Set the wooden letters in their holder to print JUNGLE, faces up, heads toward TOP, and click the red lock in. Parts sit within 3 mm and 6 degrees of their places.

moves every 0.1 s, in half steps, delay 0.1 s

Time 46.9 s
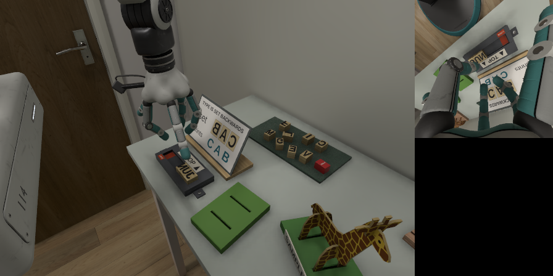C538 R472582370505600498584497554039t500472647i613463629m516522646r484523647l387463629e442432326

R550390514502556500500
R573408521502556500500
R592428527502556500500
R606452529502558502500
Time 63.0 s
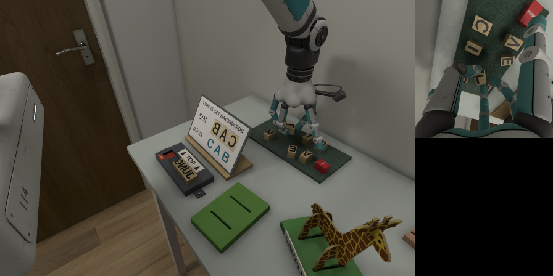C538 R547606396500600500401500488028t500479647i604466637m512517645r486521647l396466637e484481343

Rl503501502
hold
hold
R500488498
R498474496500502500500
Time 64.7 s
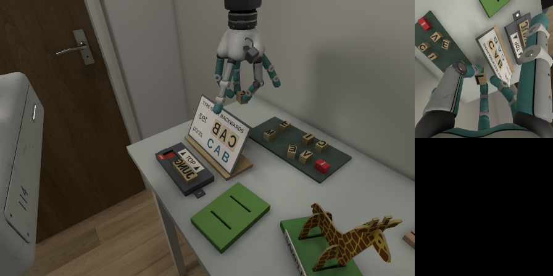C538 R508574388497600493439504579028t500479647i605465636m512517645r486520647l400468639e459444335

R401516480492568497500
R405524480492568497500
R409536481492570497500
R415546482491570495500
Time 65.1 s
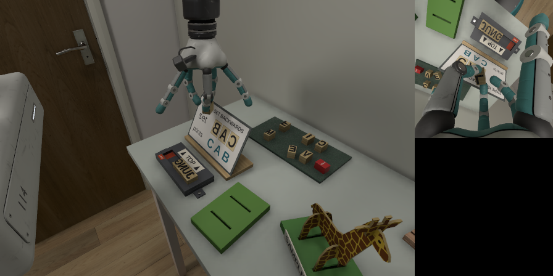C538 R484578384494599488494511599028t500479647i605465636m512517645r485520647l401468639e450440335

R423560483491566495500
R432572484491560495500
R450578486494544497500
R467576490498526498500
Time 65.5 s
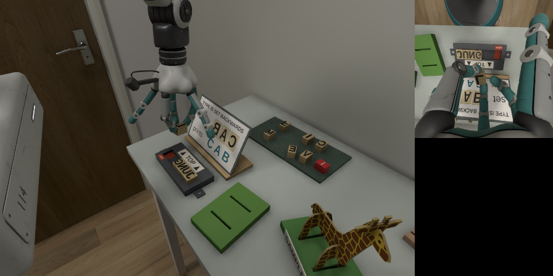C538 R469591381492599485536517592028t500479647i605465636m512517645r485520647l401468639e448443341

R481562494500512500500
R492544497
R498524496
R500510496
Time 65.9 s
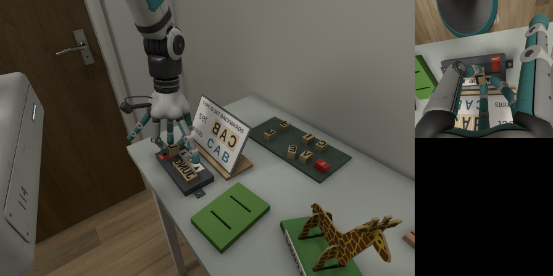C538 R464606380491598484548518586028t500479647i605465636m512517645r485520647l401468639e450452350

R500500498
hold
hold
hold
R498508498500498500500t500503499r503495497
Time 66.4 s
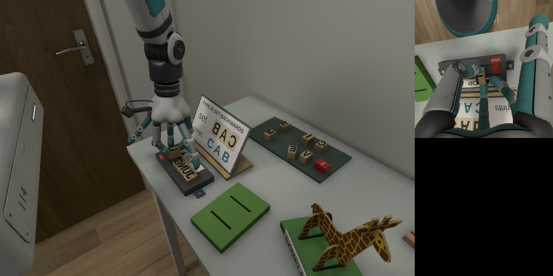C538 R464606380491598485547518586028t500479647i605465636m512517645r485520647l401468639e450452350

R498518498500496500500
R498518498500496500500
R500512500
R502506500
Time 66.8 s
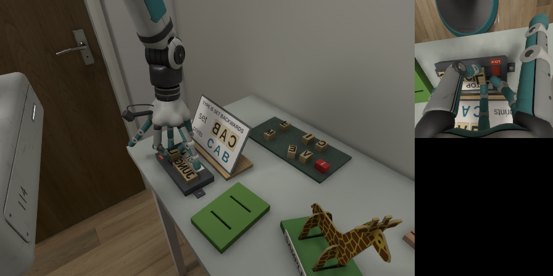C538 R464609380491598484546518587028t500479647i605465636m512517645r486520646l401468639e451455352

R504502498501500496500
R501504494508500487500
R495506493515500478500
R497506488514500480500t500504498r501496499
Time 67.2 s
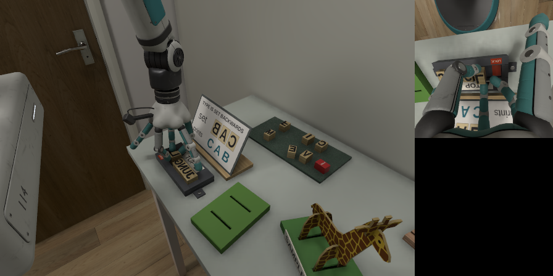C538 R465611380496599486546514588028t500478647i605465636m512517645r486519646l401468639e450455353

R499504488508500487500
R501502490r501497499l499500500
Rr502496498
R500498496502500500500
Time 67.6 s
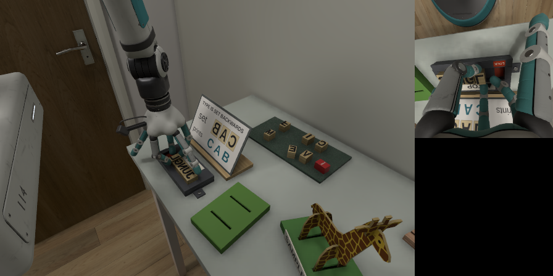C538 R465612379506600493547503588028t500479647i605465636m512517645r486520647l400468639e448453352

hold
R500498498500500500500
hold
hold
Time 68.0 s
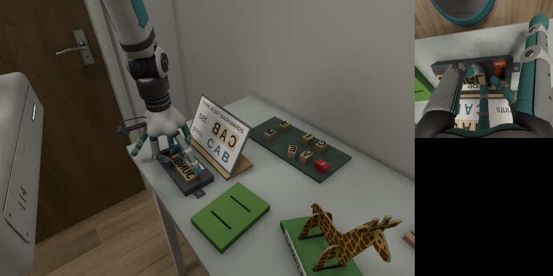C538 R465612378506600494547503588028t500479647i605465636m512517645r486520646l400468639e448453352

Rt500503499r501497499
Rt500501500r500499500
Rt500499500r500501500
Rm501501500
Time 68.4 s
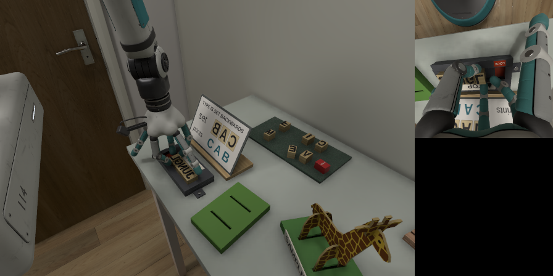C538 R465612379506600494547503588029t500478647i605465636m512517645r486520647l400468639e448453352

Rt500499500r499501500
Rt500499500m501502500
Rt500497500m502503500r498502500
Rt500496499r498503499
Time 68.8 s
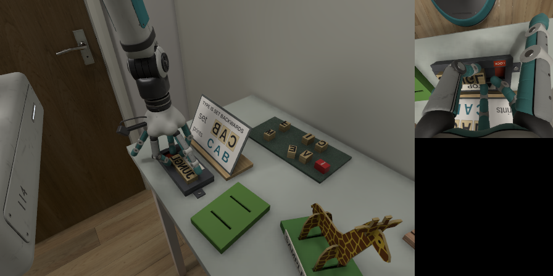C538 R465612379506600494547503588032t500477647i605465636m513518645r485521647l400468639e448453352

Rt500496500i502499498r499502500l497499498
Rt500497500i505499496m502502501r499500500l492497494
R498496496m502502501r500499500l491497493
R498486496i506498494r500499500l492497493
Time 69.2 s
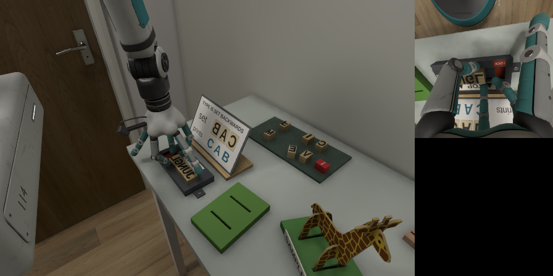C538 R465612379506600494547503588038t500473647i607465635m515521645r483523646l395466636e448453352

R500472498l494498495
R500448498i503499497m501501501
R500424498i502499498
R502398498
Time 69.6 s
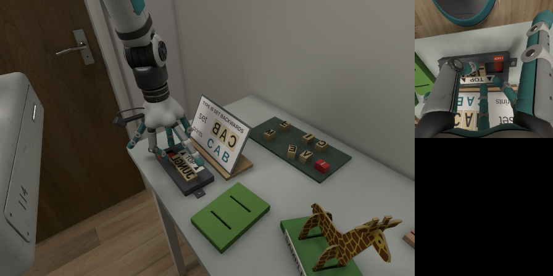C538 R465604379506600494547503588040t500472647i609465633m516522646r483523646l388463630e446449348

R508380497500498500500i504499496
R522376497
R538380499500498502500
R565396502500496502500i502499498
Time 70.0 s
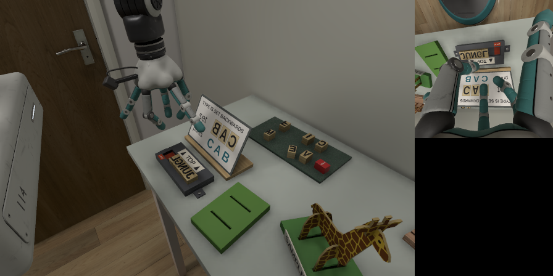C538 R468579378506600494546502589040t500472647i609465633m517522647r483523646l387463630e440434332

R591416503
R611440502500498500500
R621460503500498500500i504499496
R626478504500496500500
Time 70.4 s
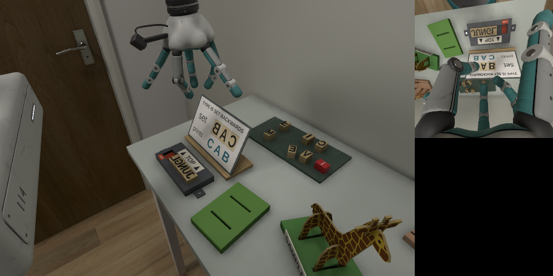C538 R488562379505600495544502590040t500472647i609464633m517522647r483523646l387463630e441430322

R628490504
R625502502502498498500
R625512502502498498500
R621528501502496498500
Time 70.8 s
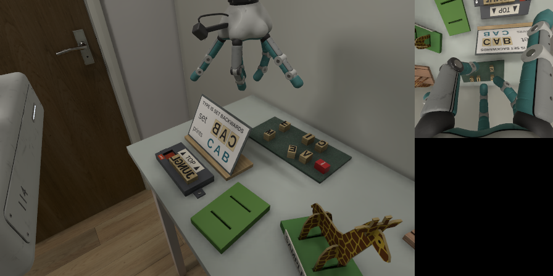C538 R516561381505600496542502591040t500472647i609465633m517522647r483523646l388463630e454436325

R613546502502496498500
R595570502
R575592501502498500500
R548610500502496500500
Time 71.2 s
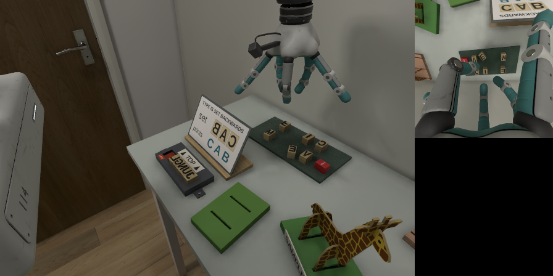C538 R540574382504600496540502592040t500472647i609465633m517522647r483523646l387463630e470450331

R526618499
R510612499
R502598500
R498572498
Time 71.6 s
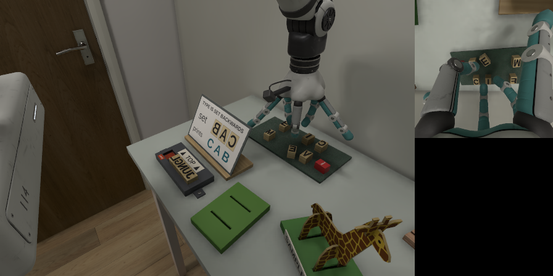C538 R546598382504600497538501592040t500472647i609465633m517522647r483523646l388463630e481466337

R498550498502498498500
R498526498
R498510498
hold
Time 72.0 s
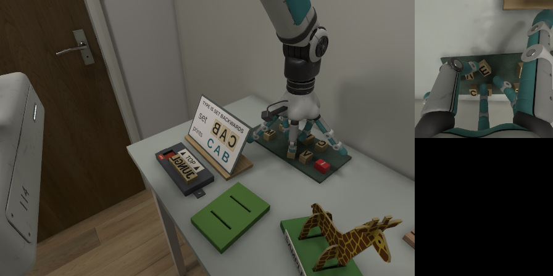C538 R546608382505600497538501593040t500472647i609465633m517522647r483523646l388463630e484474339

hold
hold
R498506496
R498516496
R498520496
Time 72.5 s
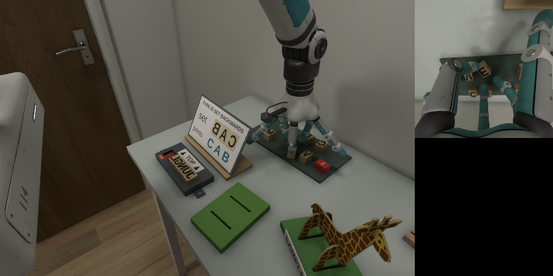C538 R545610382505600497538501593040t500472647i609465633m517522647r483523646l388463630e485475339

R500520498
R500514498
R500508498
hold
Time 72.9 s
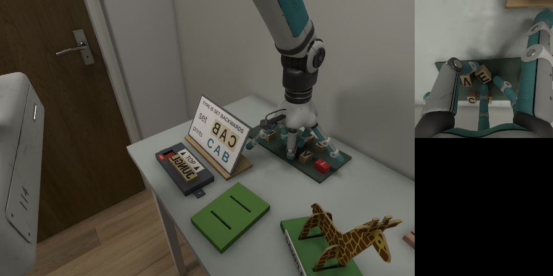C538 R545614382505600497538501593040t500472647i609465633m517522647r483523646l388463630e486478340

hold
Rt500503500m499498500r501499500
R498498496t500506500m497496500r503497500
hold
Rt500505500m496496500r503496500
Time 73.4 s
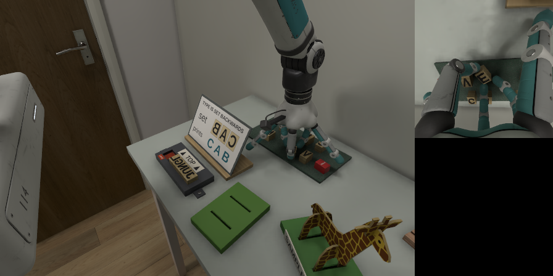C538 R545614382505600498538501593034t500476647i609465633m515520647r485521646l388463630e486478340

Rt500501500r503496500
Rt500504498i503499497m498497498r501498499
R500496498t500505497i500500499r501498498l503501503
R500492498i499500501l505502504
R500484498i498501501r502498498l505502505
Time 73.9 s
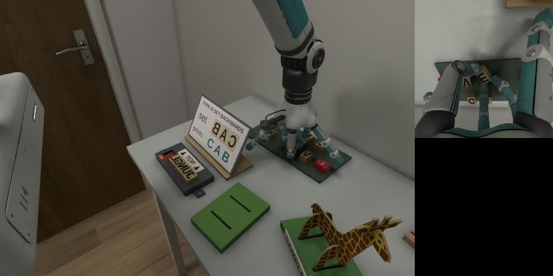C538 R545614382505600498538500593031t500478647i608465633m514519647r485520647l388464630e486478340

R498472498i499500501l504501503
R498464496l505502504
R500468496t500503499i496501503l504501503
R500476498i499501501l504501503
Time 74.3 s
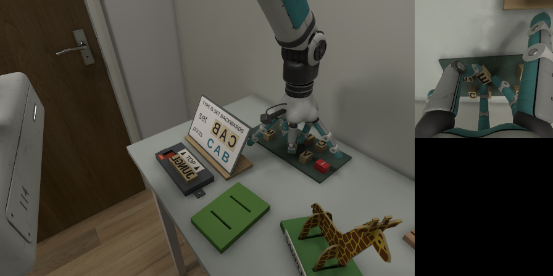C538 R545609382505600498537500593031t500478646i607465635m514519647r486520646l394466635e484474339

R500486498
R500492498i500501500l503501502
Rt500504498i499500500
R500496498
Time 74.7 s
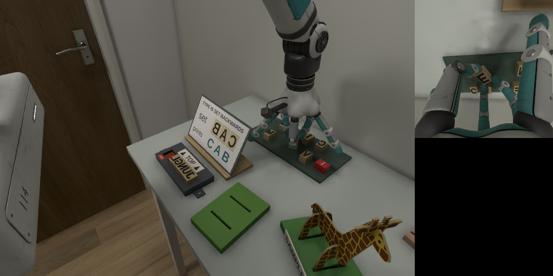C538 R545606382505600498537500593031t500478647i605466636m514519646r486520646l398467638e484472338

Ri498500501l502501501
Ri496501503
R498496496
R498488496
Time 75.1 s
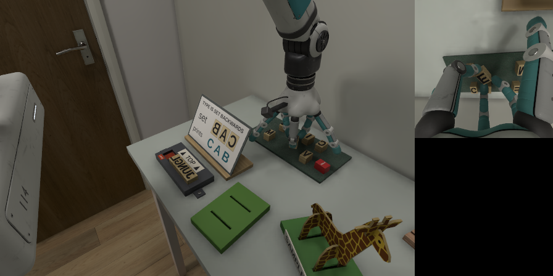C538 R545605382505600498538500593031t500478646i602467638m514519647r486520646l401468640e484472338

R498474498500502500500
R496442499500504500500
R490412497498508502500
R468398498497518504500
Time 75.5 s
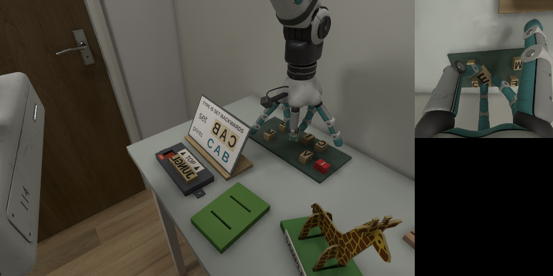C538 R545597382505600497540501592031t500478646i600468640m514519647r486520646l401468640e482468337

R440402502493528507500
R412424503491534509500
R392450504491538509500
R383470503489540507500
